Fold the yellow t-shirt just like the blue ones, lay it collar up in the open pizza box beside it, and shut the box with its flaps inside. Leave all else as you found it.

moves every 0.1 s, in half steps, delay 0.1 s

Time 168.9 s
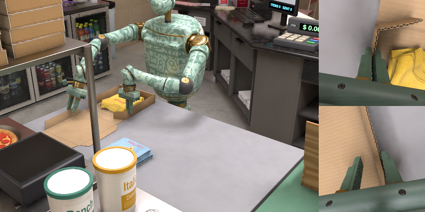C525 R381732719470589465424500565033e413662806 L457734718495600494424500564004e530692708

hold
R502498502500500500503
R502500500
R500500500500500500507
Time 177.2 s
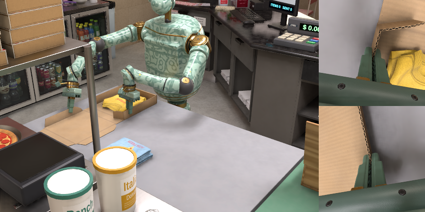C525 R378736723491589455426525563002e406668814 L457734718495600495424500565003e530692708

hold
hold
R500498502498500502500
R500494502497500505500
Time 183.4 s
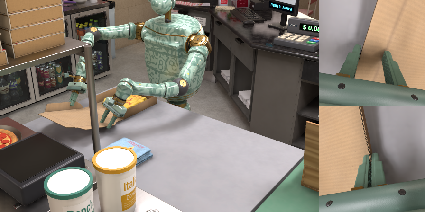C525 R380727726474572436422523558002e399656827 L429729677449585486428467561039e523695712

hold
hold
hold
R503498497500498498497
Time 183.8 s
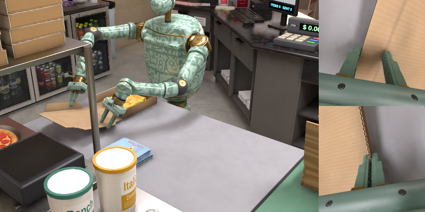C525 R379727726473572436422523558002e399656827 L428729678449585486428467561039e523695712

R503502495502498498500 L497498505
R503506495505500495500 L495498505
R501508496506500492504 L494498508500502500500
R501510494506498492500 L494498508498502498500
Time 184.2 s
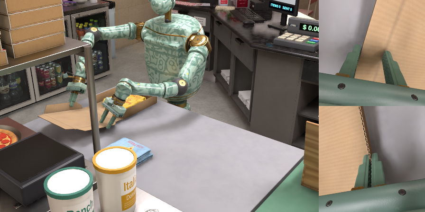C525 R379728725476576439423522559002e400656825 L428729678449585486428468562039e522694712

R503512493508498490500 L494498508498500498500
R503512493508500490500 L492498508500500498500
R505512493508500490500 L492498508500500498500
R505512493508500490500 L490498508500500498500
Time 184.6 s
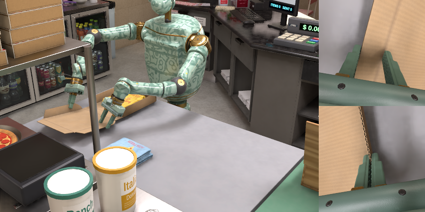C525 R378731725480581445424522561002e402659821 L427730678452586483427471562039e521694713

R506512492508498488500 L488496511498502498500
R506512492506498488500 L485496514498502498500
R508510492506498490500 L483496514
R510508492504498491500 L483496514500500500500
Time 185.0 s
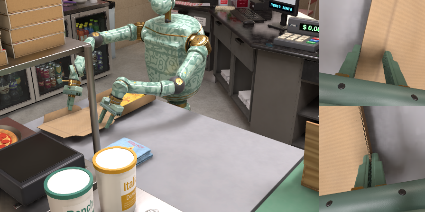C525 R377734725484586451425522563002e404663818 L426730678454587481426475563040e518693714

R514504491502498491500 L483496516500502500500
R516502490 L485496516500502500500
R516500490496498493500 L487496515
L487496515
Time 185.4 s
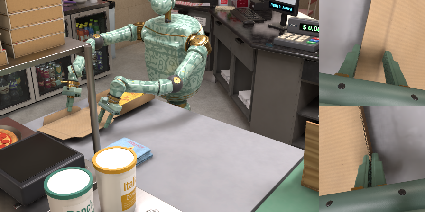C525 R376735725486588454426521564002e405664816 L425730679457588479425478563040e516692714

hold
hold
L490498512500502502500
L492498512498502498500
L496498509492502494500
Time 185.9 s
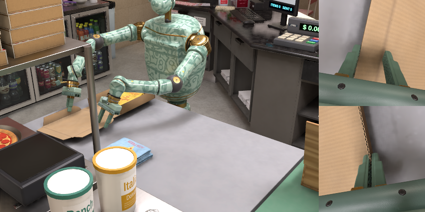C525 R376735725486588454426521564002e405665816 L425730679458588478425480563040e516691715

L499500506489502488500
L499502504486502485500
L497502507486502483500
L495500507486502483500
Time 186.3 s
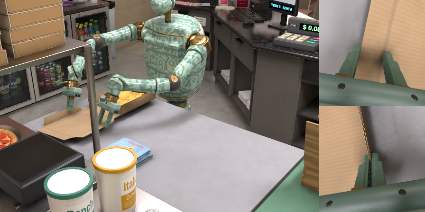C525 R377735724487587454426522563002e405665816 L426730678468590470424495564040e511689717

L495502507486502483500
L495502507484502483500
L495502507484502483500
L495502507486502483500
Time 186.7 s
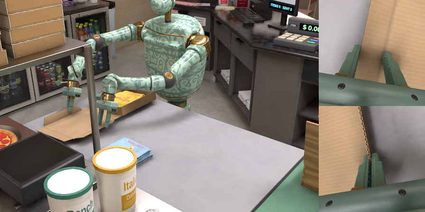C525 R377735724487588453426522563002e405665816 L426731678480589459424513564040e506687720

L496500509488502484500
L496500509492502490500
R511496493 L495500507495502495500
L500498502497500497500
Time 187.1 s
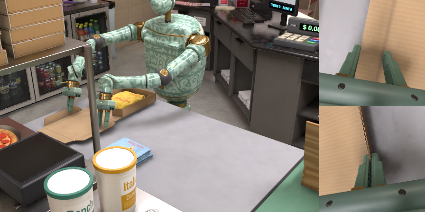C525 R378735723488587452426524562002e405665816 L425732679488587452426525563038e501685724

L502498500
hold
hold
hold
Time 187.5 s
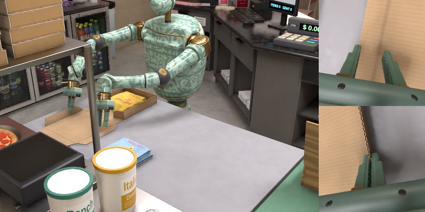C525 R378735723489587452426524562002e405665816 L425732679489587452427526563038e501685724

hold
L506490507502498502500
L509480514505496503500
L520466526509494504500
L529454539513494503500
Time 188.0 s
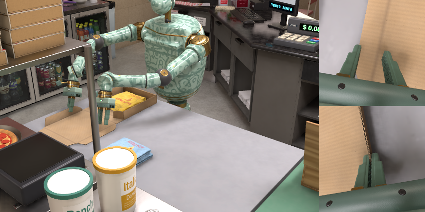C525 R378735723489587452426524562002e405665816 L427728682489588455425522562038e504686722

L540454549517496502500
L545462555518498500500e534520480
L550470559518500500500e534520480
L551478562518500498500
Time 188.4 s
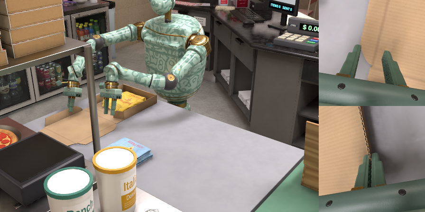C525 R378735723489587452426525562002e405665816 L436720693488593466424513563038e512691717

L553482564518500496500e534508480
L554486566520500496497e542484466
L554490566518500498500e547466455
L556496565518498496500e546468459
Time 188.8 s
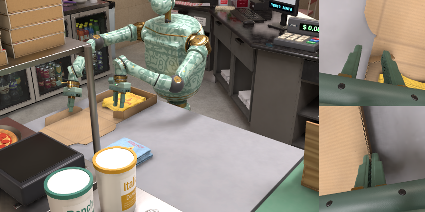C525 R378735723489587452426524562002e405665816 L447717707489597477424506565035e521689711

L556508565518500496500
L553520564516500497497
L550534559512500497500
L542544552510500498495
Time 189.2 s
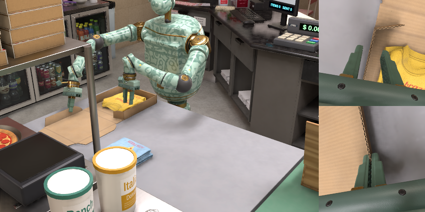C525 R378735723489587452426524562002e405665816 L458721720490599486424501565032e529689706

L531552536e525542511
L517554521502500500495e518546518
L508542510e512536516
L505526505500500500496
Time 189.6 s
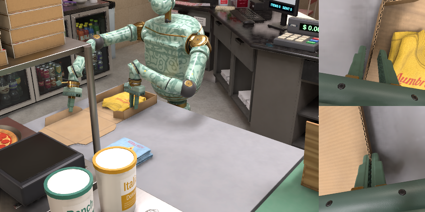C525 R378735723489587452426524562002e405665816 L463731725491599489424500565022e534697709

L502512502
hold
hold
L500498500500500500496
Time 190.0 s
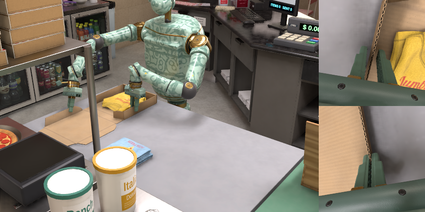C525 R378735723489587452426524562002e405665816 L463733725491599489424500565018e534699710

hold
L500498502500500500496
hold
L500498502500500500497
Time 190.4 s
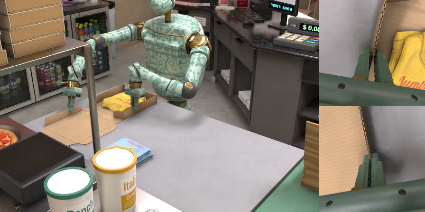C525 R378735723489587452426524562002e405665816 L463733725491599489424500565010e534699710

hold
L500500500500500500497
hold
hold
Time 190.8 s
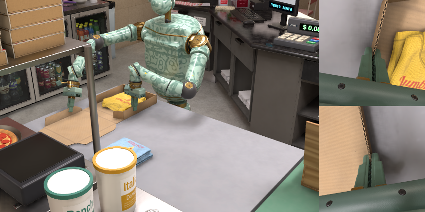C525 R378735723488587452426524562002e405665816 L463733725491599489424500565002e534699710

hold
R502494502502500500508
R503488503500498500500 L502500500500500500505
R505478505495498503500
R508470508492496508500e483464526
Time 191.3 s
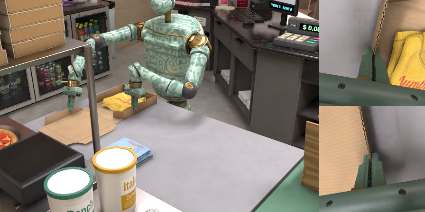C525 R378733724487586451425524561002e404663818 L463733725490599490424499565002e535699710

R511466512490494510500 L500500502
R513464513488494511500
R513466513488494511500
R516466515490494510500 L500500500497500497505
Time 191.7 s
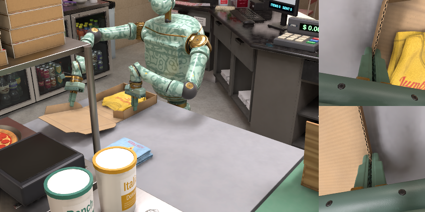C525 R380726726481580443421522557003e400655824 L463733725490599490424498565003e535699710

R518468516490494510500
R520468518488494511500e484486538 L500500500500500498505
R521470520488494511500e483494543
R523474519488494511500e484498540 L500500500498498498505
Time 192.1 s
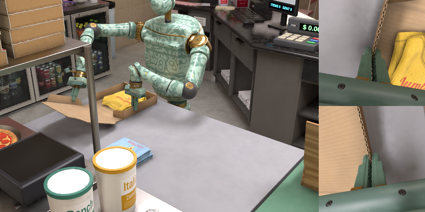C525 R383720730475573437418519554003e397650832 L463733725490599491425498566004e535699710

R525474519490494510500
R525476521490494510500
R525478521488494511500 L498500498498498498505
R528480523488496511500
